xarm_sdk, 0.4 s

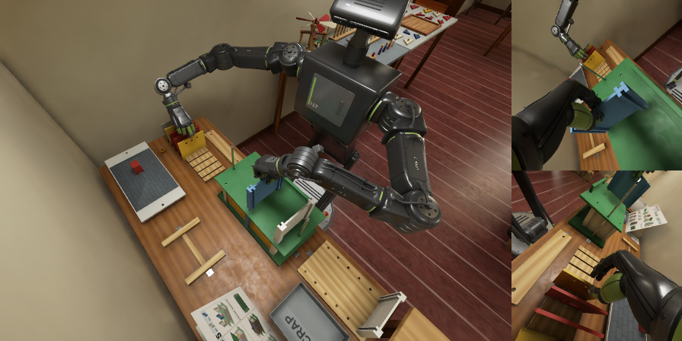R 434 -457 151, -1 1 -100, 7 100 1, 16, tips 15 31 125, 23 62 125, 6 63 125, -10 40 66, -21 39 60. L 426 26 288, 13 -1 -99, 6 100 0, 1, tips 15 -38 124, 24 -54 125, 6 -54 125, -10 -42 56, -22 -42 51. Base. Camera 760 285 939, -42 -39 -82, -72 70 4
right.set_servo_cartesian([434.2, -457.2, 150.9, 179.4, -0.8, 176.1])
right.set_gripper_position(146)
right.move_thumb(14.9, 31.0, 124.5)
right.move_index(23.4, 62.2, 125.5)
right.move_middle(6.2, 62.8, 125.2)
right.move_ring(-9.8, 40.3, 65.8)
right.move_little(-21.4, 39.1, 59.5)
left.set_servo_cartesian([425.7, 25.6, 288.5, -179.8, 7.4, 176.4])
left.set_gripper_position(12)
left.move_thumb(15.2, -38.0, 124.1)
left.move_index(24.0, -54.4, 125.3)
left.move_middle(6.3, -54.3, 125.1)
left.move_ring(-10.4, -42.0, 56.2)
left.move_little(-21.9, -41.6, 50.8)
base.move(0.0, 0.0, 0.0)

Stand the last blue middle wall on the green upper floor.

right.set_servo_cartesian([433.9, -457.3, 151.2, 179.5, -0.7, 176.0])
right.set_gripper_position(148)
right.move_thumb(15.0, 30.6, 124.4)
right.move_index(23.4, 62.4, 125.5)
right.move_middle(6.2, 62.9, 125.4)
right.move_ring(-9.8, 40.3, 65.9)
right.move_little(-21.5, 39.3, 58.9)
left.set_servo_cartesian([425.3, 24.2, 285.2, -179.7, 7.5, 176.4])
left.set_gripper_position(0)
left.move_thumb(16.2, -50.5, 119.5)
left.move_index(22.2, -47.6, 122.5)
left.move_middle(5.9, -48.4, 122.4)
left.move_ring(-10.2, -41.9, 56.4)
left.move_little(-21.3, -41.1, 51.6)
